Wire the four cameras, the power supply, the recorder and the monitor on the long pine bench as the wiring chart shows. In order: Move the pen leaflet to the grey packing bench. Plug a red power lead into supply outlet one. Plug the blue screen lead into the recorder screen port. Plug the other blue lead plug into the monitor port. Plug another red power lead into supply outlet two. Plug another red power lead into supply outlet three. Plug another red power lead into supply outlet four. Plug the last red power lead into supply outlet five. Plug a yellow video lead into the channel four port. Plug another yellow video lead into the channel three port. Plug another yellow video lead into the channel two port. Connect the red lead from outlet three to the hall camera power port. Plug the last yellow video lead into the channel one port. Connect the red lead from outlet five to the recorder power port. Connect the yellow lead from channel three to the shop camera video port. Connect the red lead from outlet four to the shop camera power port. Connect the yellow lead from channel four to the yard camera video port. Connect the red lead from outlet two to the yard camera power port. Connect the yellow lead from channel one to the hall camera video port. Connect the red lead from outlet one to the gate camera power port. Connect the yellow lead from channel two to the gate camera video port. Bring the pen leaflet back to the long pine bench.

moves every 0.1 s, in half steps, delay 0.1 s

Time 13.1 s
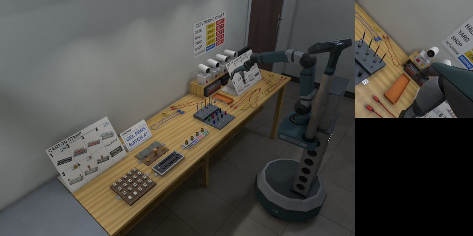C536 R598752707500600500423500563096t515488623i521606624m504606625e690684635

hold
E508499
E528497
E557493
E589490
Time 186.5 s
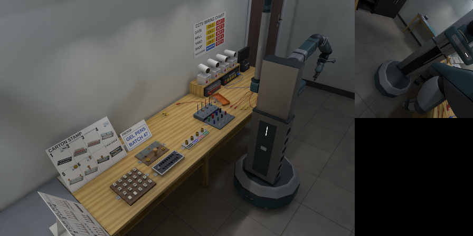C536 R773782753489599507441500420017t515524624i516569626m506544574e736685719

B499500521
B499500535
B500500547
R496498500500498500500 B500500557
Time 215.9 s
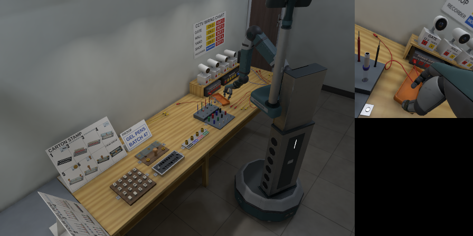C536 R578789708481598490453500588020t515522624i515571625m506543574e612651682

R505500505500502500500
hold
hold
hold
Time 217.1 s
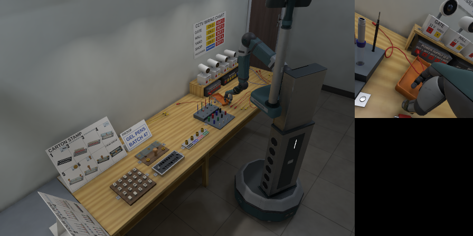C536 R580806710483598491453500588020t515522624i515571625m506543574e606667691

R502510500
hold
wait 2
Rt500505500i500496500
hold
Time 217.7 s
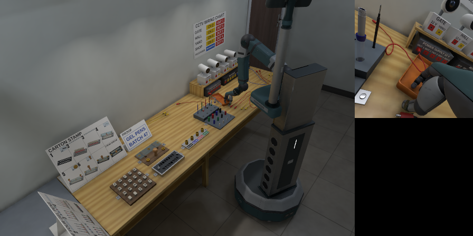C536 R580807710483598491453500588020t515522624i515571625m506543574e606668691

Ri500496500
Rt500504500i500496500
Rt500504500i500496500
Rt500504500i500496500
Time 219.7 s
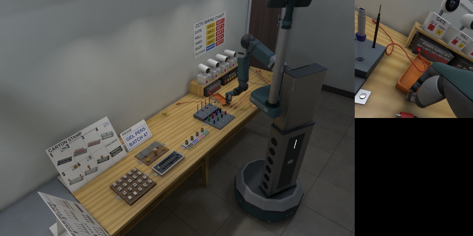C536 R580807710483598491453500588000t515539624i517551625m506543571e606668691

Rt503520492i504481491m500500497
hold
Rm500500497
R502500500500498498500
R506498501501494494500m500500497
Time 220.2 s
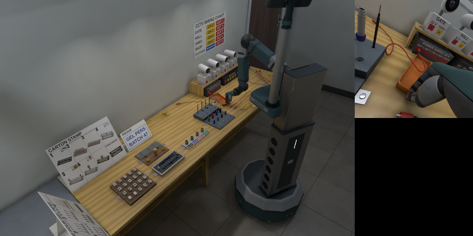C536 R581807710483598491453500588000t515540624i517552625m506544566e606668691

R511498507505490491500
R519498510508484487500
R526498511510480485500m500501499
R528496510512480482500
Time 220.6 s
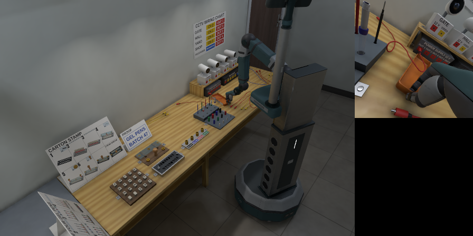C536 R583807711490599494447500585000t515540624i517552625m506544564e607667692

R528498510512478484500
R528500512512478484500
R528500514514480484500
R528500514514480484500
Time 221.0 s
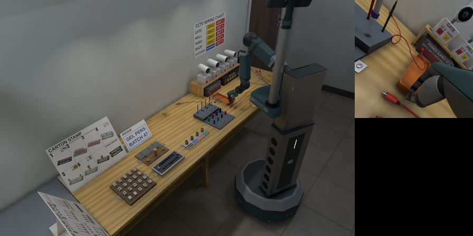C536 R589806714502600503434500575000t515540624i517552625m506545563e610666693

R526502513514480484500
R524502511512482486500
R519502510511486490500
R513502508507492493500
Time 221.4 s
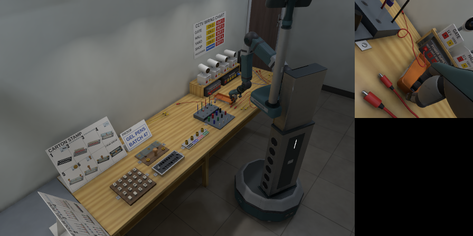C536 R595806717512598514423500564000t515540624i517552625m506545563e613666695

R509504505503496496500
hold
hold
hold
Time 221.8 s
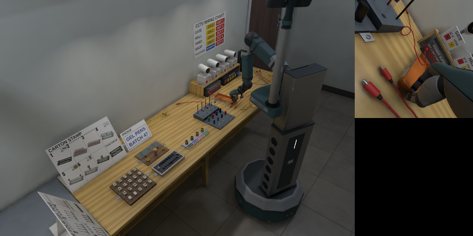C536 R597807718514597518421500561000t515540624i517552625m506545563e613667696

hold
hold
R502500502
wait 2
Rt502516494i503486494
Rt501505498i501495498
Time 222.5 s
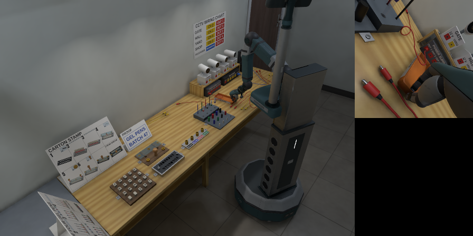C536 R597807718514597518421500561000t515540624i517552625m506545563e613666696

R502500502t500499500i500501500
Rt499497500i498503500
Rt500495500i499505500
Rt500485500i498516499m500500502
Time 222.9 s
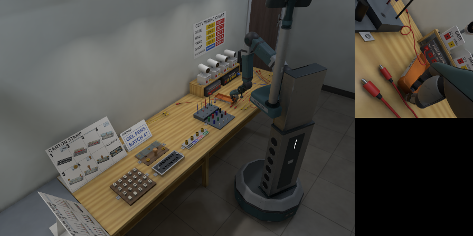C536 R597807718514597518421500561000t515537624i517554625m506545563e613666696

Rt500487500m500499507
Rt500491500i499511500m500499505
Ri500503501
Rm500499504
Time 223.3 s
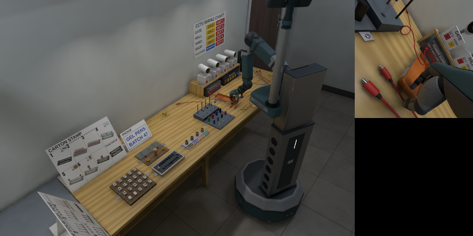C536 R597807719514597518421500561017t515525624i515569625m506543569e614666696

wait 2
Rm500500502
Rm500501502
hold
R500490500
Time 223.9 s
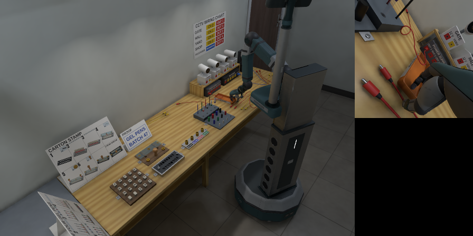C536 R597807719514597518421500561017t515524624i515569626m506543573e613666696

R500476500
R502458500
R500444500
R500440500
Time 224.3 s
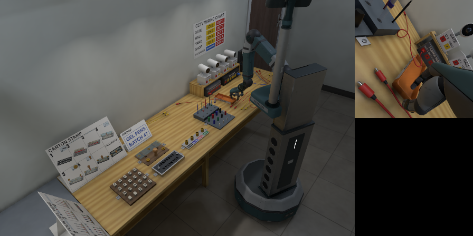C536 R597800719514597518421500561017t515524624i515569626m506543574e615661694

R500448500
R500462500500500500500
R500478500
R500490500
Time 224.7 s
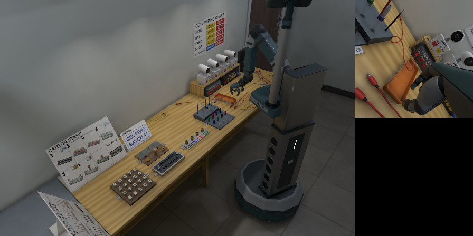C536 R597790718514597518421500561017t515524624i515569626m506543574e620651687

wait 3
Ri500502500
Rt500492502i499511502
Rt500479502i499524501
Rt500471500i500530498
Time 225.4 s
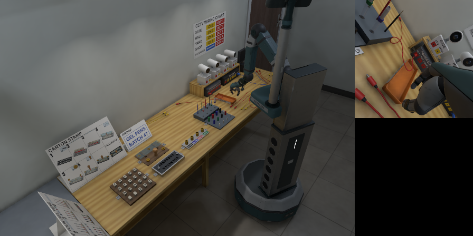C536 R597789718514597518421500561024t515520625i515576627m506543574e620650687

Rt500472497i501525496
hold
hold
Rt500496499
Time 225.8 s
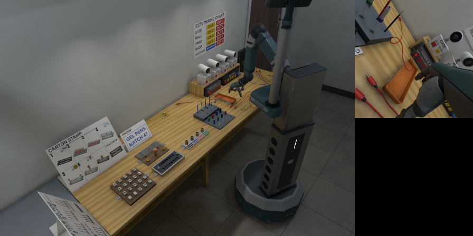C536 R597790718514597518421500561069t515490624i515604624m506543574e620650687

Ri500501500
hold
hold
R500492500e500494500
R500478500e500478500
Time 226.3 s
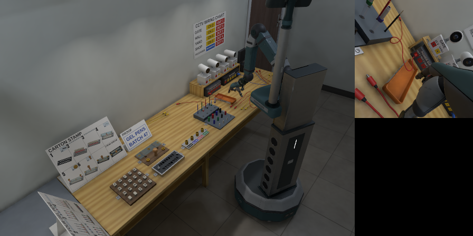C536 R597790718514597518421500561072t515487623i516606624m506543574e620650687

R500464500e500464500
R500454500e502454498
R500450500e503450496
R500454500e502454498
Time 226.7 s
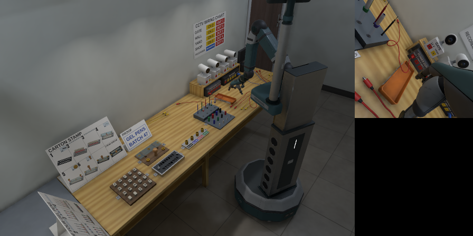C536 R597782718514597518421500561072t515488623i516606624m506543574e621642686

R502466500e497466506
R502484500e495484509
hold
hold
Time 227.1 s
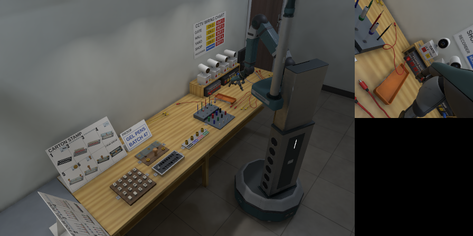C536 R597775718514597518421500561072t515488623i516606624m506543574e620635687

hold
hold
R495510493t500503501i499497501
R488524483496500503500t500512502i499488502
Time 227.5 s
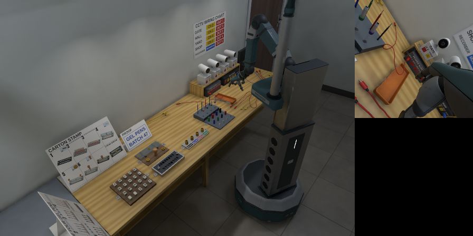C536 R597775718514597518421500561072t515488623i516606624m506543574e620635687

R480544470495500505500t500511501
R474560457493502507500t500512500i500487498
R474562455491500507500t500509496i500490492
R476554459493500507500t500510491i501489486
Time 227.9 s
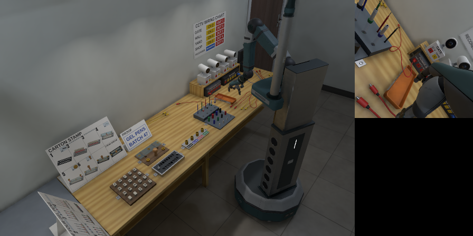C536 R593784712511598514421500561053t515500625i515592625m506543574e613643690

R482538470495500505500t500513483i501489484
R489524481496500503500t501510485i502490489
R495512491t501511490i501490495
Rt501510496i501489499
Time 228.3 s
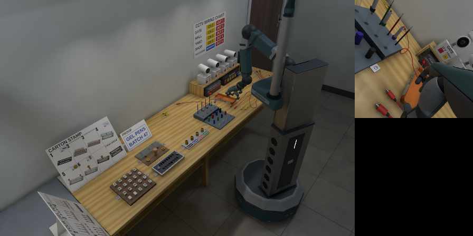C536 R590793706508599510421500561030t516515610i516577608m506543574e606652691

Rt501511499i500495500
Ri501495500
Rt499498499i500498499
Rt500497500i500498500
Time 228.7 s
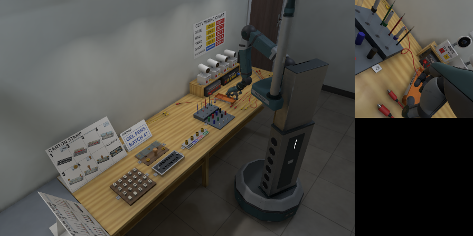C536 R589793705508599510421500561013t517527606i517567607m506543574e606653691

R500498500t501500500
R498498500t501502501
Rt500503500
Rt500503499i501495499m500500499
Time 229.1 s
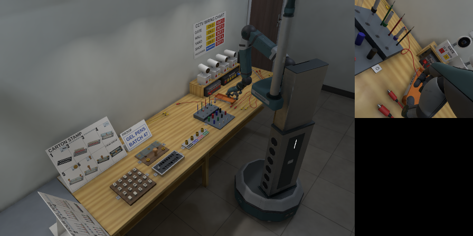C536 R589793705508599510421500561014t517526607i517566608m506543574e606652690

Rt500502500i500499500m500500501
Rt500503499i500497499m500500499
R497506494500498500500t500500501i500502500m500500501
R490520487500496500500
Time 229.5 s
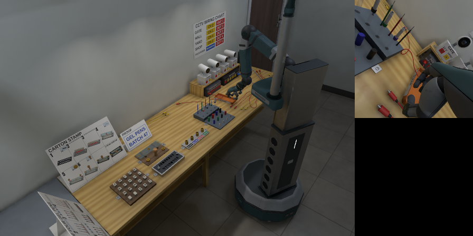C536 R589793705508599510421500561011t517528606i518564607m506543574e606652690

R479542479500492500500i500502501
R470568470500488500500
R474574471500488500500
R483560480t500500499
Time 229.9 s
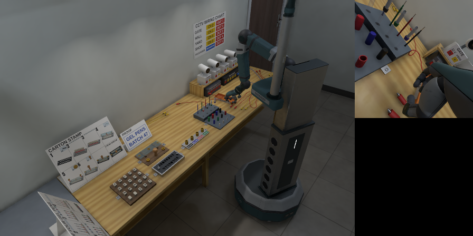C536 R585802701507599510417500556012t517528607i518566608m506543574e599662690

R493540491
R497524496
R505512505
R518504518500506500500
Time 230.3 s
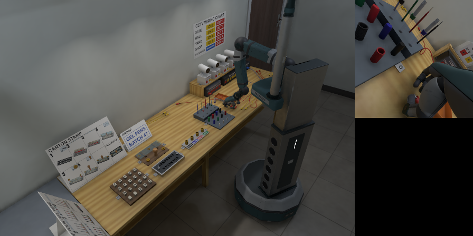C536 R583812698507599510416500554012t517528606i518566608m506543574e595672690

R528500527500512500500
R530500530500512500500t500500501
R521502523500510500500
R512502513
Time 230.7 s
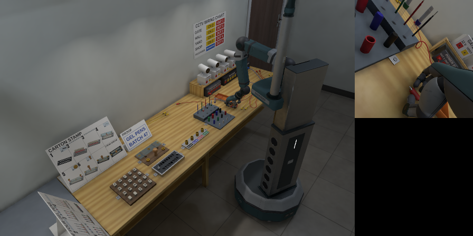C536 R588813704507599510420500560012t517528606i518566608m506543574e600673695

R504502503
hold
hold
Ri499501500
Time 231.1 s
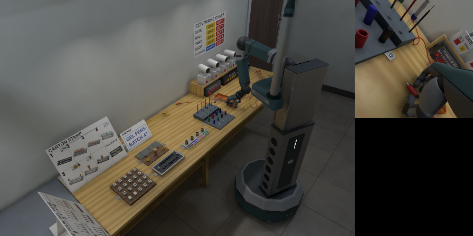C536 R589813705507599509421500561012t518528607i518566608m506543574e600673696

Rt500505499i500495500
hold
hold
Rt500502500i501495500
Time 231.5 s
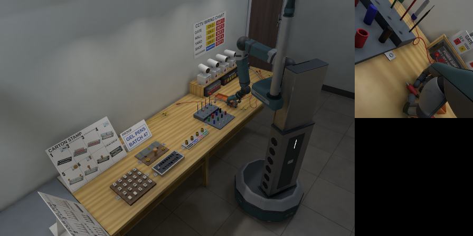C536 R589813705508599509421500561007t518531606i518563608m506543574e600673696

Ri501495500
Rt500498500
Rt500496500
Rt500501499i500499499m500500499
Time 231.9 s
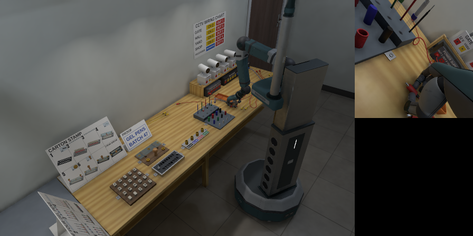C536 R589813705507599509421500561003t518532606i519558608m506543574e600673696

Rt500505498i500497498m500500497
Rt501507498i501496498
Rm500500497
Ri501495499m500500497
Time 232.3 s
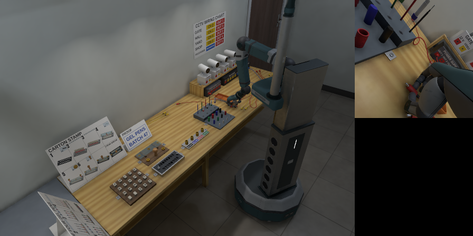C536 R589813705508599509421500561001t518534605i519557607m506543572e600673696

Rt500505498i500495498m500500497
Rm500500497
Rt500505498m500500497
hold
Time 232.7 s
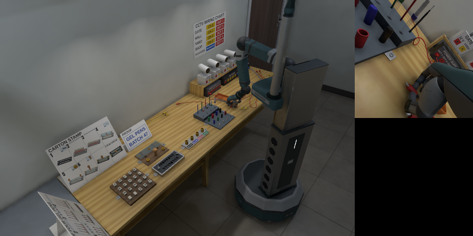C536 R589813705508599509421500561000t518534606i519556607m506543569e600673696

Rt501509496i502491495m500500497
Rt502514493i503487492
R500490502i503486491m500501498
R500472502t502515493i503485491m500501498
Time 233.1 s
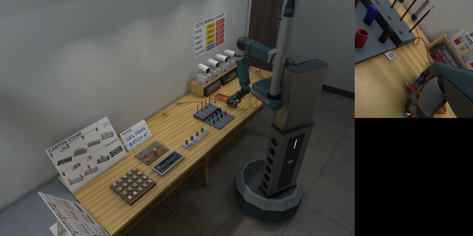C536 R589813705508599509421500561000t518535605i519556607m507543565e600673696

R503446508496508503500
R506420515491518505500
R510414527485530508500
R513426541480544513500
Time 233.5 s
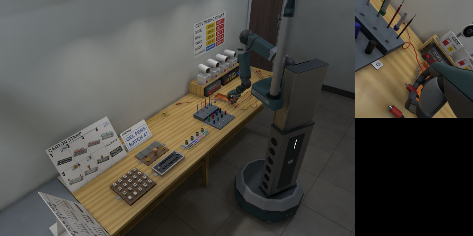C536 R590799707505600504427501569000t518535606i519556608m507544563e604661694

R513446549476554515500
R511466551474558516500
R505480550472560518500
R496490549472560518500
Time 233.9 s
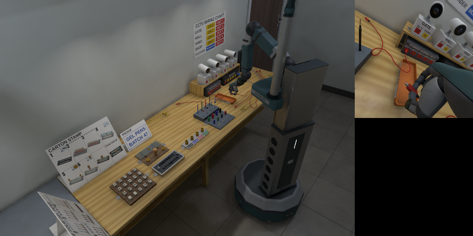C536 R591789716491599486460510591000t518535606i519556608m507544563e614647693

R486498548472560518500
R478504545470562518500
R473510540472562518500
R467516539474560518500
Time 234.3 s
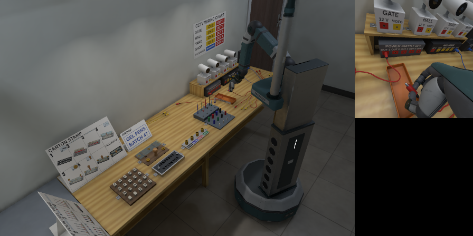C536 R586789725468591473502529596000t518535606i519556608m507544563e617647695

R461520538474560516500
R457524538474560514500
R453528541475556511500
R446532546479552509500
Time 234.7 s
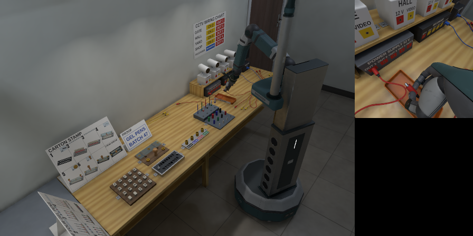C536 R576793733447581475538549579000t518535606i519556608m507544563e613653697

R444536550483546508500
R446538550487534506500
R455534542492520503500
R470524530
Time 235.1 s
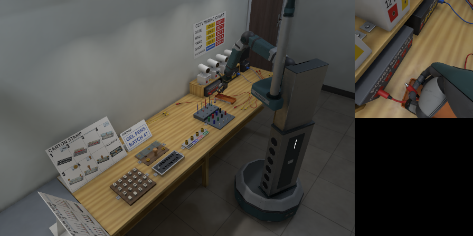C536 R563801744437576483556559558000t518535606i519556608m507544563e608666699

R484512518500502500500
hold
R498506500
hold
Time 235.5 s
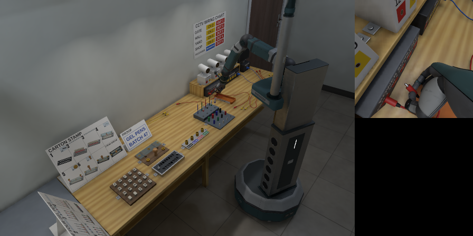C536 R560803747437576484557560556000t518535606i519556608m507544563e606671700

R498504498500500500500
hold
hold
Rt500514492i503486489m500501499
